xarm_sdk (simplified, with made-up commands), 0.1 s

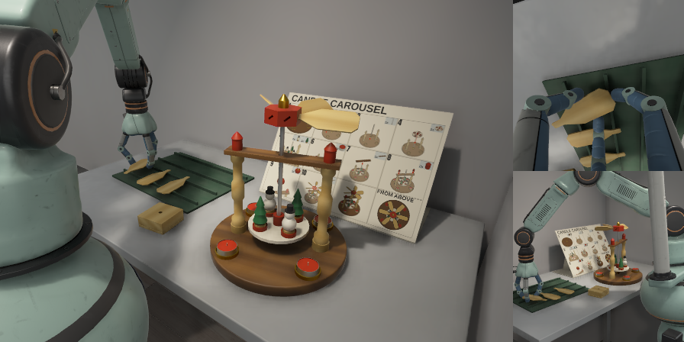R 419 372 36, 0 0 -100, 70 -72 0, 47, tips 0 -33 146, 26 15 146, -28 16 146. Base. Camera -150 -400 399, 77 50 -40, 55 -84 1
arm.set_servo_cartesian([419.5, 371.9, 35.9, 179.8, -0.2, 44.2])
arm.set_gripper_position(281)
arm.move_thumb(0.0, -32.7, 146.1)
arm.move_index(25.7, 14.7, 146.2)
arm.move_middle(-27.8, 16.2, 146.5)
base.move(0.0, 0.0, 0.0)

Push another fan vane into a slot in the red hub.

arm.set_servo_cartesian([418.3, 347.0, 60.0, 179.8, -0.1, 44.2])
arm.set_gripper_position(194)
arm.move_thumb(0.0, -29.8, 146.2)
arm.move_index(22.6, 12.9, 145.2)
arm.move_middle(-24.6, 13.6, 145.4)
base.move(0.1, 0.0, 0.0)
